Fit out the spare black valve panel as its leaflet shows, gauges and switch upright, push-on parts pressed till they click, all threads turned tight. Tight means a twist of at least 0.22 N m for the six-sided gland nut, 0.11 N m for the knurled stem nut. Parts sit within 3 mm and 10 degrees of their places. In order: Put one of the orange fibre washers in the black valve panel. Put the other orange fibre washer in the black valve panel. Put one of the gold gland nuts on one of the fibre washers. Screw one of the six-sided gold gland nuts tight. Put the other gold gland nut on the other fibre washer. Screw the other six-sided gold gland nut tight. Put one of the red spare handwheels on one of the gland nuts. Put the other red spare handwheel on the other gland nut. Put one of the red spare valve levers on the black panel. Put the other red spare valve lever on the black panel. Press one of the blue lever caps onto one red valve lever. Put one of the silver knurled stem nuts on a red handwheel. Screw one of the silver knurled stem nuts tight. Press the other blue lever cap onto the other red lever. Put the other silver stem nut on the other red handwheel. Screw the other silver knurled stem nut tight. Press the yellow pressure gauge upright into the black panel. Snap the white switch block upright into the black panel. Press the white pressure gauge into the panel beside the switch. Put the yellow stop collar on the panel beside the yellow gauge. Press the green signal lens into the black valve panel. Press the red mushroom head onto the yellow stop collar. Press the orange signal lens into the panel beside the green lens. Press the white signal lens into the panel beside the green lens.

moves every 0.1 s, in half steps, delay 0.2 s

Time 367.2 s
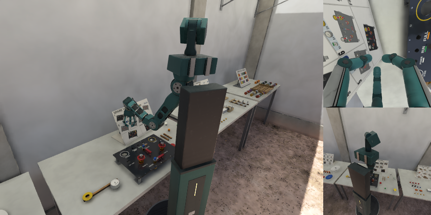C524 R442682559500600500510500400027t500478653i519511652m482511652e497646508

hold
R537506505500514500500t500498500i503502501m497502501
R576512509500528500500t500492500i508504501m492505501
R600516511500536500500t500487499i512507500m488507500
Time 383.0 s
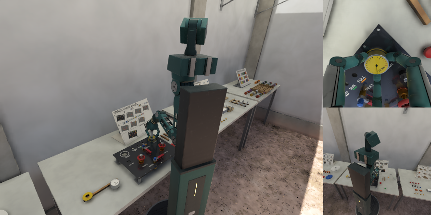C524 R489704547500600500584500446048t500468652i527515652m471517652e536657480

Rt500499500i501501500m499501500
Rt500499499i501501499m499501499
Rt500495500i505503500m496502500
Rt500494500i508505500m495503500
Ri506504500m496502500
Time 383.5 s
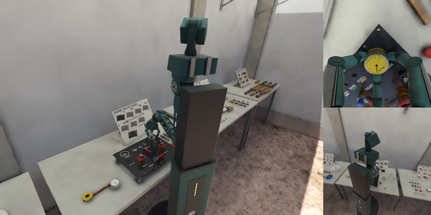C524 R489704547500600500584500446056t500464652i530517652m468519652e536657480

hold
R500496500t500501500i498499500m502499500
R503470505500502500500t500507500i496498500m507496500
R510442513500506500500t500509500m508495500
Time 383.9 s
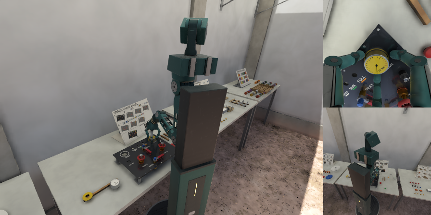C524 R489704547500600500584500446065t500459652i535520652m464521652e536657480

R531438541500518500500t500504500i496498500m504498500
R553452568498530499500t500503500i496498500m503498500
R566466584498536499500i496498500
R569474589498536499500t500501500i498499500m502499500
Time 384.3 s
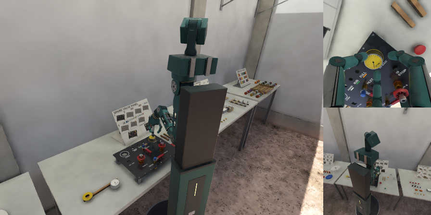C524 R494693553499600500579501438052t500467652i531518652m471517652e534657483

R570478587501534498500t500507498i491495497m509495497
R570478587501532498500t500499500i499500500m501500500
R570480587501528498500t500504499i493496498m506496498
R569480589501528498500t500497502i503502502m496502502
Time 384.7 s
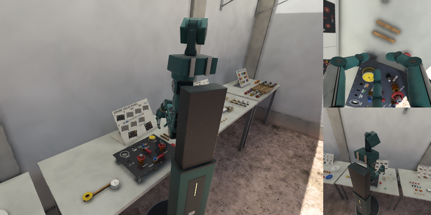C524 R510687574499600500558500418040t500471651i525514651m476514651e531656500

R569480589501526498500
R569480589501522498500
R570480587501520498500t500499500
R570478587501520498500
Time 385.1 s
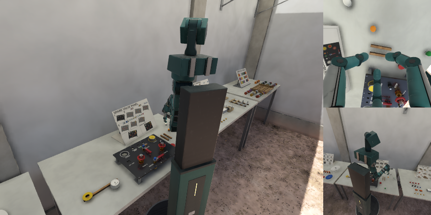C524 R525683593500600500542500409046t500468653i527516653m473515652e533651516

R570478587501520498500
R570478587501518498500
R569480589501516498500
R566480586502514501500
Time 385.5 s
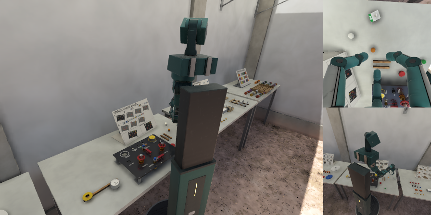C524 R540679612500600499528499404047t500468652i527516653m473516653e538642533

R556482573503512500500
R543486554501508498500
R524492531501504498500
hold
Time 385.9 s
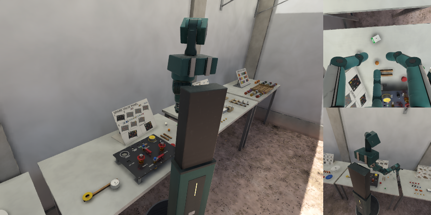C524 R551675626500600499520499402047t500468652i527516653m473516653e543633544

hold
hold
hold
hold
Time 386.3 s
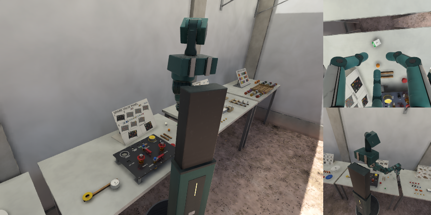C524 R553675628500600500519500402047t500468652i527516653m473516653e545629548

R500504500
R500512500e500514500
R498526499e500528500
R500540500e500540500
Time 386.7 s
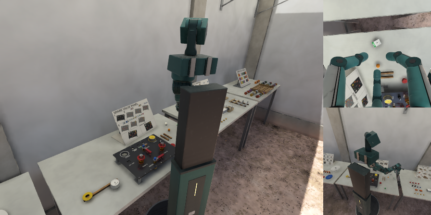C524 R553675629500600500519500402047t500468652i527516653m473516653e545629548

R500552500e500544497
R500552500e500544497
R500544500e500542500
R500542500e500542500
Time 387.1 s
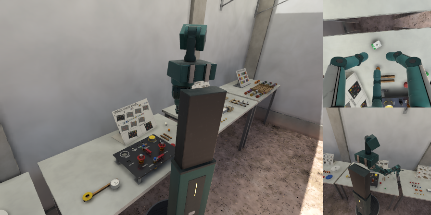C524 R553686629500600500519500402047t500468652i527516653m473516653e545639547

R500540500e500544500
R500542500e500544500
R500544500e500544500
R500544500e500544500
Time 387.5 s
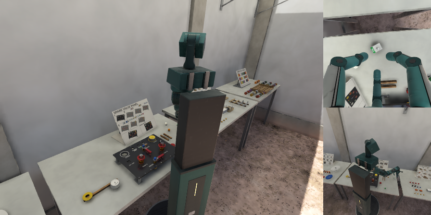C524 R553694629500600500519500402047t500468652i527516653m473516653e545646547

R500542500e500544500
R500534500e500544500
R498520499e500532500
hold
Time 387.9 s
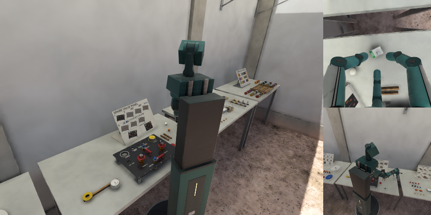C524 R553704629500600500519500402047t500468652i527516653m473516653e545657547

hold
hold
R500502500
hold
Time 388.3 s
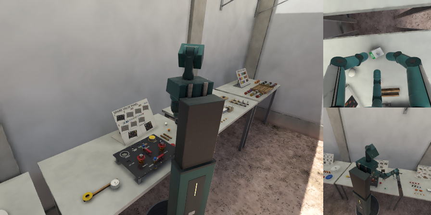C524 R553704628500600500519500402047t500468652i527516653m473516653e545659547

R500506500
R500518500500502500500
R498532499
R498542499500502500500
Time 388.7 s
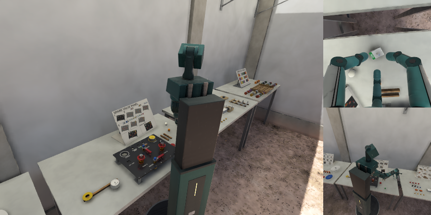C524 R553706629500600500519500402047t500468652i527516653m473516653e545659547

R498544499
R500540500502502501500
R500530500t500504500i496498500m504498500
R501520498t500505500i495497500m505497500
